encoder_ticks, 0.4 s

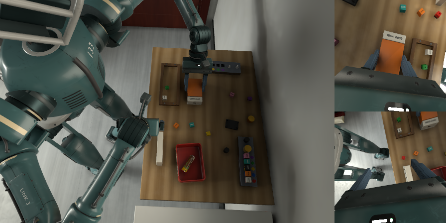R joints 81 33 -73 121 104 -78 152, 311 1 121, -20 46 -87, 91 42 1, 110. L joints 92 83 -104 123 99 -52 149, 391 261 24, 22 -47 -86, -91 -42 0, 57. Torso joints 307. Base. Camera 513 -244 841, -19 40 -90, 89 46 2
2974,2426,1220,3427,3227,1165,3783,110,3094,2991,863,3444,3177,1459,3740,57,307,0,0,2048

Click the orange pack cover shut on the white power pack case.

2974,2426,1220,3427,3228,1164,3783,110,3102,2987,872,3445,3180,1436,3752,47,307,0,0,2048
